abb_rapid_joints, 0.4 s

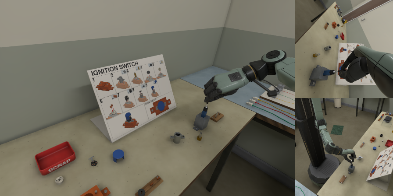R joints 36 10 85 52 -83 -117, 583 -151 156, 51 -4 -86, 32 94 14, 0, tips 20 44 148, 22 66 150, 8 52 84, -13 50 75. Torso joints 834. Base. Camera 320 458 508, 63 -58 -52, -65 -76 7
MoveAbsJ [35.9,9.7,85.2,51.7,-83.2,-116.5], vmax, fine, tool0;
g_MoveTo 0.0;
Set_thumb [19.7,44.3,148.1];
Set_index [21.9,66.5,150.0];
Set_middle [8.1,52.4,83.6];
Set_ring [-13.4,49.6,74.7];
Set_torso [834.4];
Set_base [0.0,0.0,0.0];

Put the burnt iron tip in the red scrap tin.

MoveAbsJ [34.6,9.5,90.5,51.4,-85.3,-111.5], vmax, fine, tool0;
Set_thumb [19.8,46.4,147.5];
Set_index [22.2,63.8,149.2];
Set_middle [8.1,52.4,83.4];
Set_ring [-13.4,49.6,74.6];
